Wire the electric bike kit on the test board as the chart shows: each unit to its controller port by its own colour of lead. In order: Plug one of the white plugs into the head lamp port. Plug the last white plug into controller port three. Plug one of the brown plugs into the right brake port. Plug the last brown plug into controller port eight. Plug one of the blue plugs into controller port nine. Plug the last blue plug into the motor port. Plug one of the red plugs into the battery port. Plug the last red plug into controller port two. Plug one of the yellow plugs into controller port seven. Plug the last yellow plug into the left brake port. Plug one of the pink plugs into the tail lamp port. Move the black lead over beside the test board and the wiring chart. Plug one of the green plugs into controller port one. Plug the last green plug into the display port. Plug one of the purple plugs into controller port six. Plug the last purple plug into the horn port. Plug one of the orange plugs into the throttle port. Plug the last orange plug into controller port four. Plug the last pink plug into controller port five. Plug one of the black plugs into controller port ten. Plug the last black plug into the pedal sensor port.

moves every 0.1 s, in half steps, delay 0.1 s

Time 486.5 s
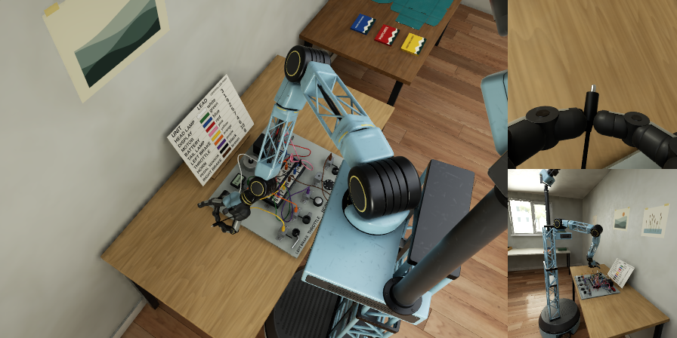C558 R466884432437576481445475580005t500483658i530594677m500511661r470595676e542734498

R559422526537450508500t500510494m500484490
R564434524540446510500t500511493m500482488
R566446525539446511500t500513492m500479486
R571454528540444514500t500514491m500477484
R575460530538444518500t500516490m500475483
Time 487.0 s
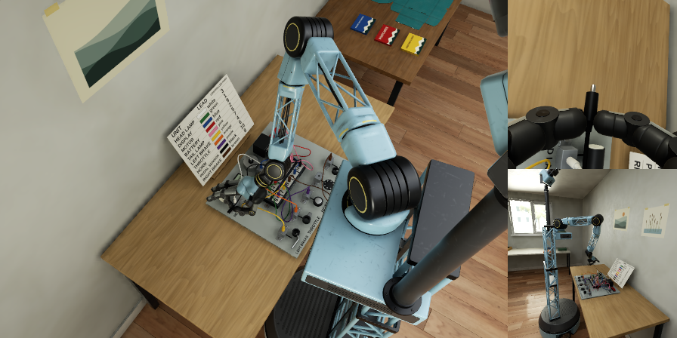C558 R481865438440577479422449536005t500483658i530594677m500511661r470594676e539706497

R577466529537446515500
R580474533538446513500e522458496
R581484531538446513500m500475482
R583492532540446514500
R583494535538448518500
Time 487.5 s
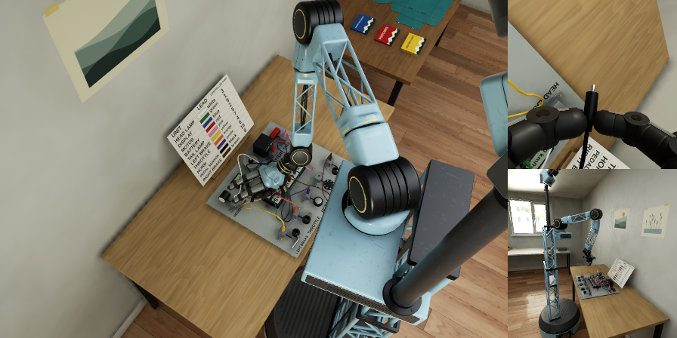C558 R502856446440577476428436475005t500483658i530594677m500511661r470594676e545693497

R583496535536448521500
R588498539535448523500
R590500543536448521500
R589502546539448520500
R587504550540450519500
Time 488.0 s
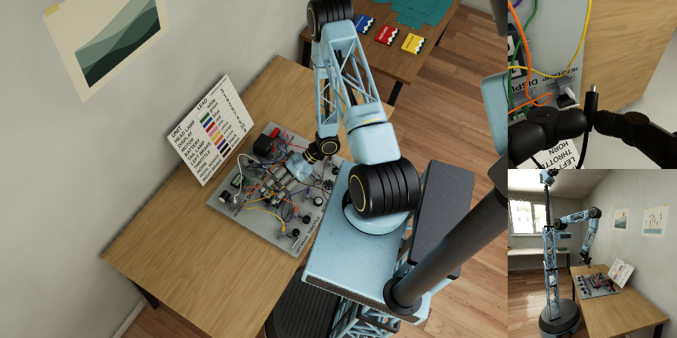C558 R526855456438574473465444425005t500483658i530594677m500511661r470594676e554692498

R587504550539450520500e555506511
R587506554537450524500e563514513
R587514563536450526500e563526513
R586524572536450526500
R584532580535454523500
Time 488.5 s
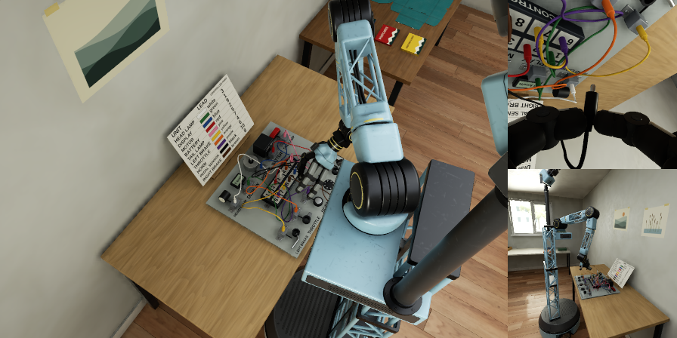C558 R549857470436571470516474405005t500483658i530594677m500511661r470594677e569695501

R582540586532460521500
R574560579527466518500
R564578567522474514500
R543586543513486509500
R523586521507496504500
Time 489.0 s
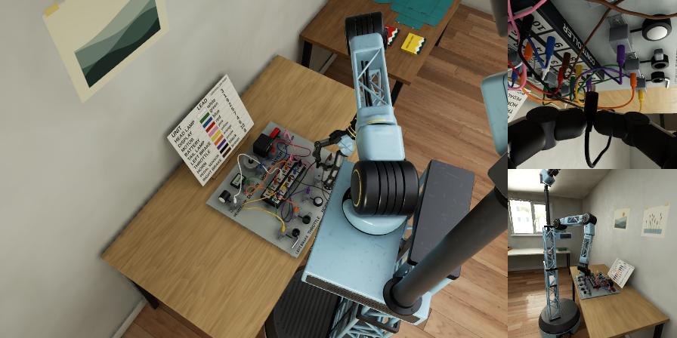C558 R571870490435567465552506415005t500483658i530594677m500511661r470594677e583713504

R510570507
R505548503
R502524501e510518498
Rt500515491m500477484e507500499
Rt500511493i500498501m500482488r500497501
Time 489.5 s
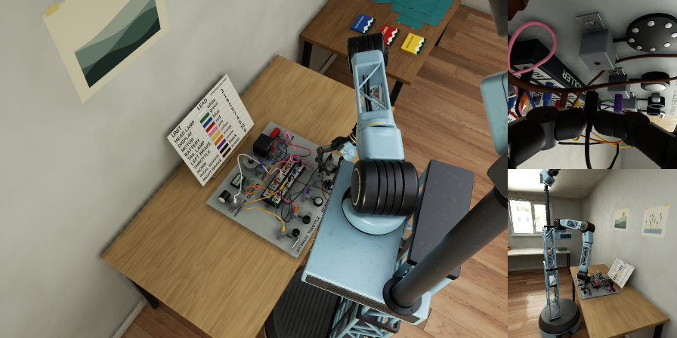C558 R574886494435567465554509416005t500483658i530594677m500511661r470594677e588729504

Rt500508495i500496501m500487492r500496501
R500502500i500498501m500488492r500498501
R500514500499500497500i500501500r500501500
R500524500497500496500
R500518500
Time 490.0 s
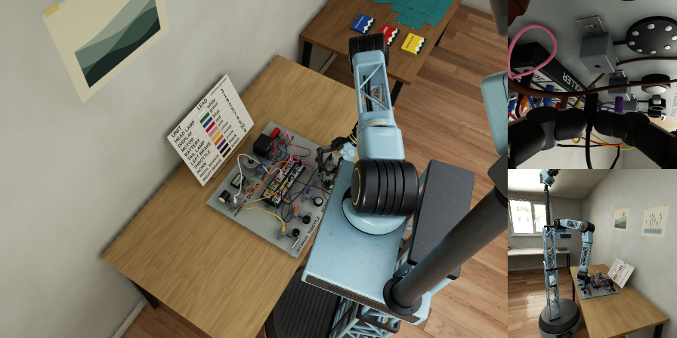C558 R575887494435568465554509416005t500483658i530592677m500511661r470592677e588730504

R500506500i500501499r500501499
hold
hold
R502504501495500504500
R504508502492500511500
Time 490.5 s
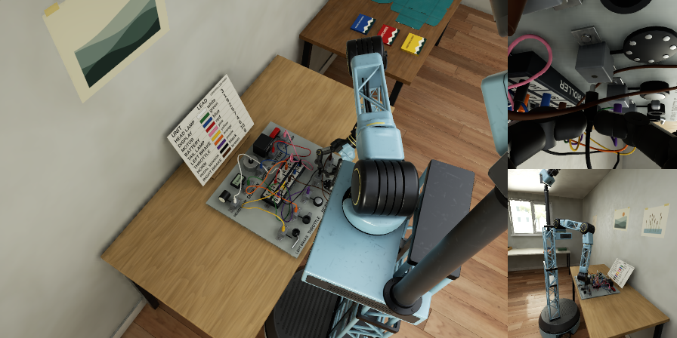C558 R575890493436568465554507416005t500483658i530594676m500511661r470593676e587732504

R506510501492498511500m500486491r500501500
R506510501494500508500m500487492
R503510499495500504500
R498510499t500508496m500486492
R499514502
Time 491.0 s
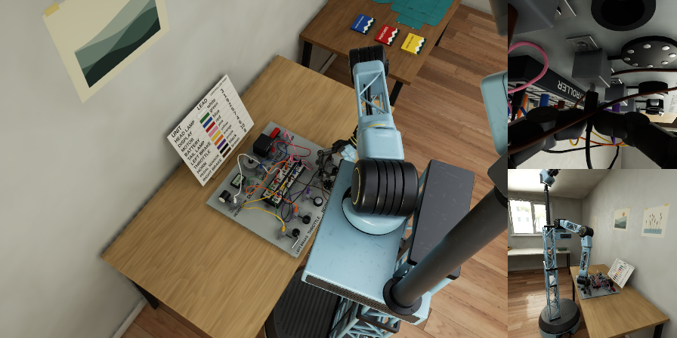C558 R576892494431561460554506416005t500483658i530594676m500511661r470595676e591740502

R500516500
R501514498t500510495m500484491
Rt500512493m500482489
Rt500513492m500480487
Rt500515491m500478485
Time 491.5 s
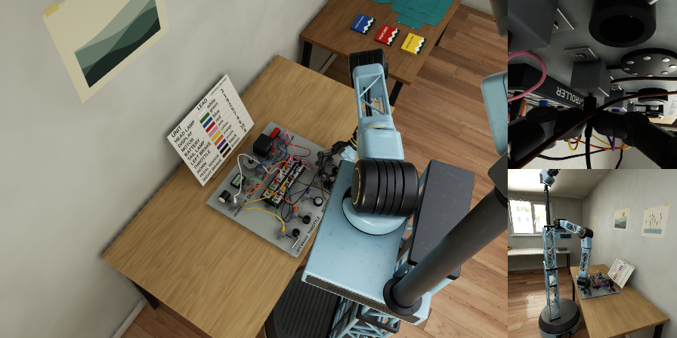C558 R576895494431560460554506416005t500482659i530594676m500511661r470595676e591743502

Rt500517490m500475483
Rt500517489
R500500500501500498500t500515491i500504498m500478485r500504498
R498500499502500496500t500506495i500515492m500491492r500515492
R494496499507500486500t500498499i500526485m500505498r500517491
R490492497514502469500t500495500i500521487m500509500r500521487
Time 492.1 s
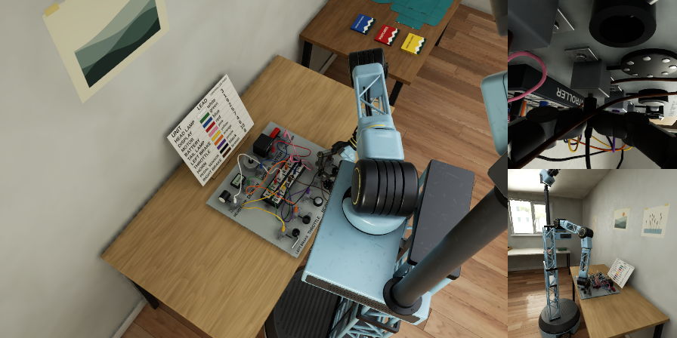C558 R576895494432561461554506416005t500483659i530599674m500511660r470600674e591742502

R487486495518502457500t500494500i500515488m500511501r500516489
R486482493521502452500t500496500i500505495m500507501r500512491
R492486494518500462500i500503497
R497492496m500499500r500503497
R501498498501500494500m500499500r500502498e490490502
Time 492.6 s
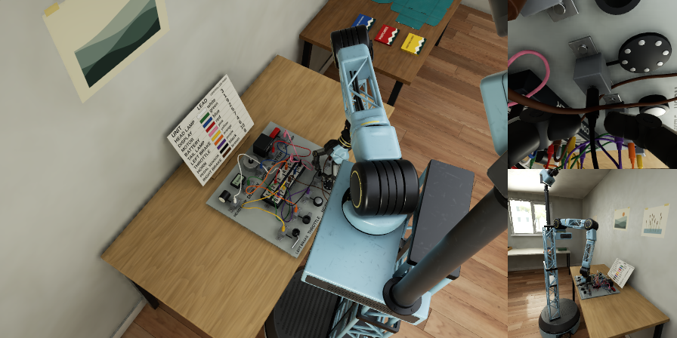C558 R573892493456585473554501416020t500478658i530617663m500521660r470623659e573722504

Re500498500
hold
Ri500509492
Rt500504500m500496500
Rt500505500m500495500
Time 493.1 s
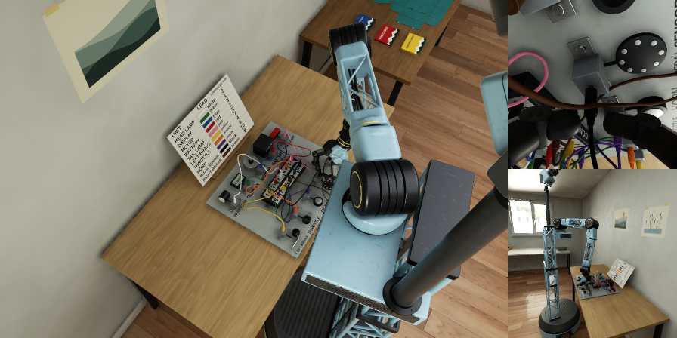C558 R574892493458587473554500416019t500477658i530616664m500520660r470624657e572720504

Rm500495500
Rt500504500m500495500
Rt500503500m500495500
Rt500503500m500495500
Rt500504500m500495500
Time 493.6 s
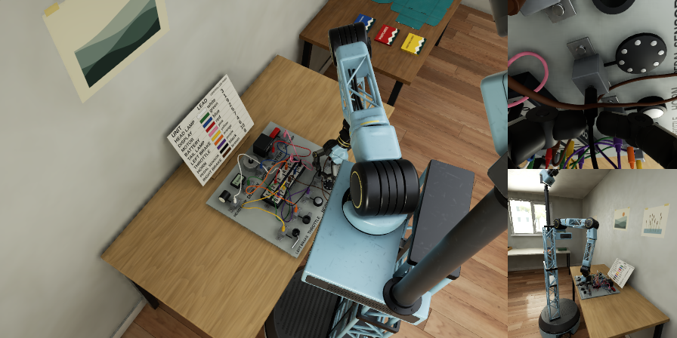C558 R574892493458587473554500416007t500483658i530620661m500513660r470624657e572720504

Rt500502498i500504497m500495497r500499501
Rt500508495i500501499m500486491r500494505
Rt500513491i500496503m500478484r500493506
R499502502t500515490i500492506m500476483r500492506
R499506502t500516490i500492506m500475483r500492506
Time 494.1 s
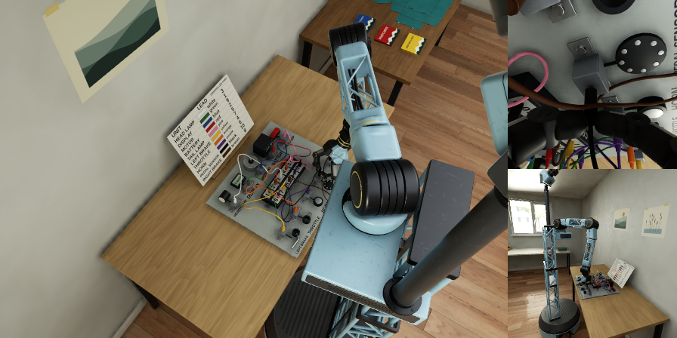C558 R574892493458587473554500416005t500483658i530620661m500512661r470620661e572720504

R500510500i500492506r500492506
R500514500i500492505r500492505
R500518500i500492505r500492505
R500520500t500516490i500492505m500474483r500492505
R500516500i500492505r500492505
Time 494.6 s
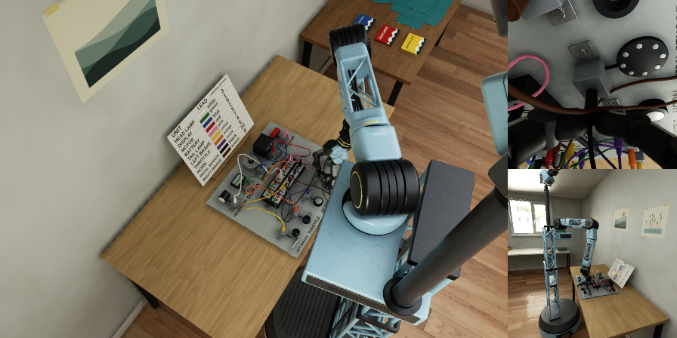C558 R574893493458587473554500416005t500484658i530608670m500512660r470608669e572722504

R502512501i500492504r500492505
hold
hold
Ri500498501m500475483
Rt500510493i500507496m500483489r500507496
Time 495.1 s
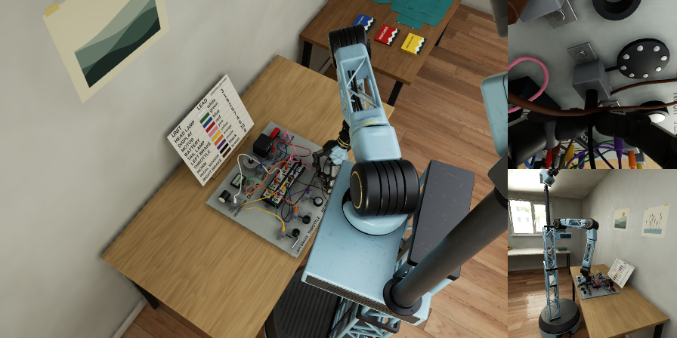C558 R574894493458587473554500416005t500484658i530598675m500512660r470598675e572722504

Rt500499499i500518489m500499497r500515491
Rt500492501i500521487m500509500r500523484
Rt500491502i500519487m500511501r500519486
Rt500491502i500512490m500512502r500513490
Rt500496500m500505501
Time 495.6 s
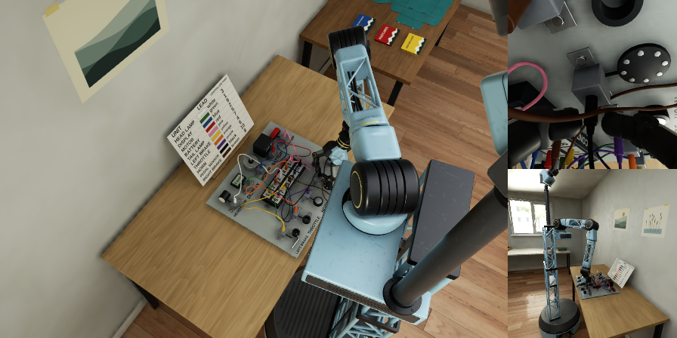C558 R574895493458587473554500416020t500477658i530620661m500520660r470621660e572724504

Rt500499499i500503497m500501500
R502496501m500499500
R507484504t500501500m500499500
R511464506
R514438507502500501500
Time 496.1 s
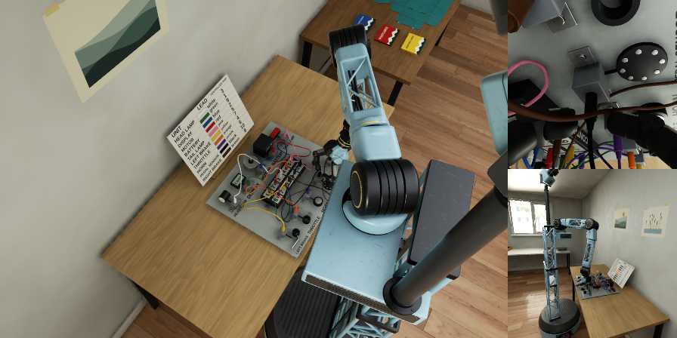C558 R575893494458587473554500416024t500475658i530625657m500523660r470625657e572722504

R516414508504498502500
R510394503504498505500e515400492
R499384493506500505500
R488382480508500506500
R475390466506500505500
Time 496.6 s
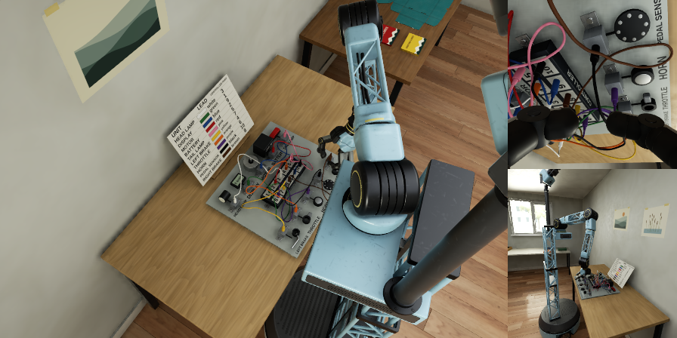C558 R577867494456587478554506416024t500476658i530625657m500523660r470625657e575699502

R454414445503500504500
R435438425
R424458413
R423468410
R421474409496498500500
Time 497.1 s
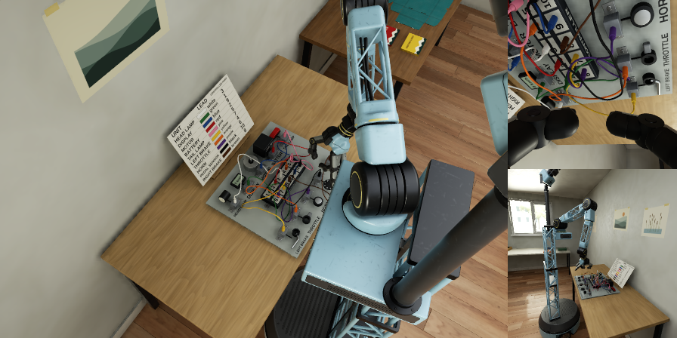C558 R561848477454587480553509416024t500476658i530625657m500523660r470625657e572676496

R421476409494498499500e466478487
R419482408494500499500
R419488408495500502500
R419494408494500503500
R417496409492498503500
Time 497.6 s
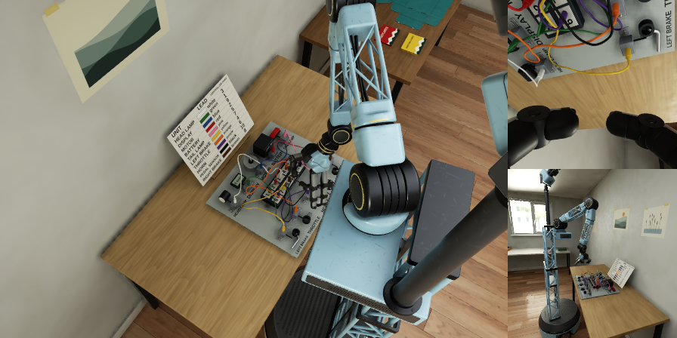C558 R540843453454586477554506416024t500476658i530625657m500523660r470625657e562671493

R417498409493500501500
R418498410493500501500
R426498416495500502500e422522484
R436496428495500502500
R452498445496500503500
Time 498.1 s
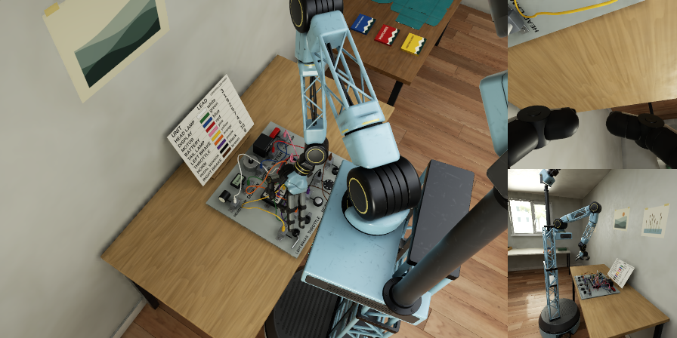C558 R518843429454584472554501416024t500476658i530625657m500523660r470625657e540676490

R466498462496500503500
R483498480
hold
R502500501
hold
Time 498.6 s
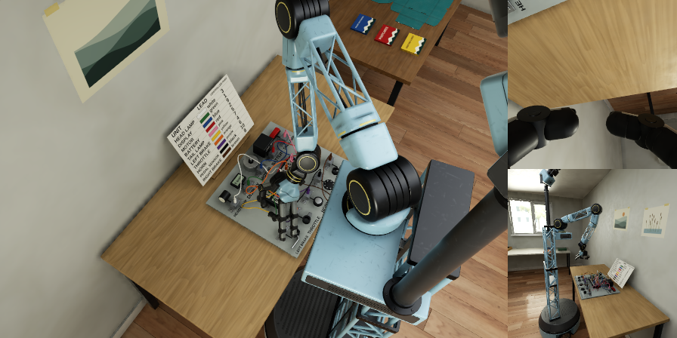C558 R512842423453583470554500416024t500476658i530625657m500523660r470625657e531678487

hold
hold
hold
hold
hold
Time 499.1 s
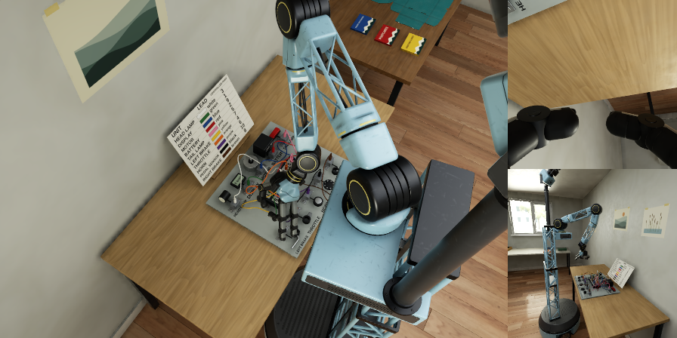C558 R512842423453583470554500416024t500476658i530625657m500523660r470625657e531679487

hold
hold
hold
hold
hold
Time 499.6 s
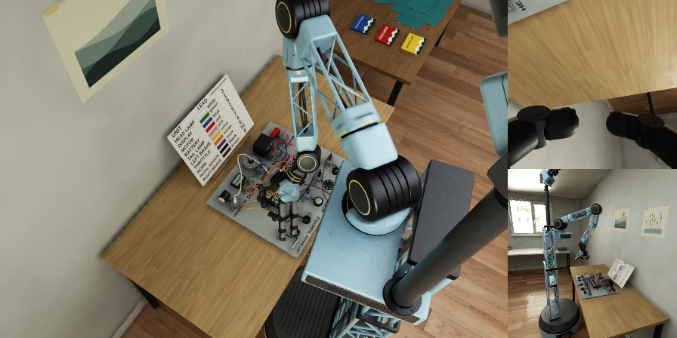C558 R512842423453583470554500416024t500476658i530625657m500523660r470625657e531679487

done
